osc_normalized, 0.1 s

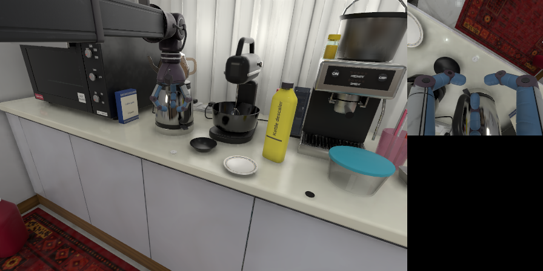R 853 142 942, 0 0 -100, 0 100 0, 37, tips 0 -26 133, 23 13 133, -23 13 133. Camera 303 -246 1154, 82 40 -41, 45 -89 4

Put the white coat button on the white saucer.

[0.000, 0.001, -0.063, 0.000, 0.000, 0.000, 0.48, 0.000, 0.000, 0.000, 0.000, 0.000, 0.000, 0.000, 0.000, 0.000]
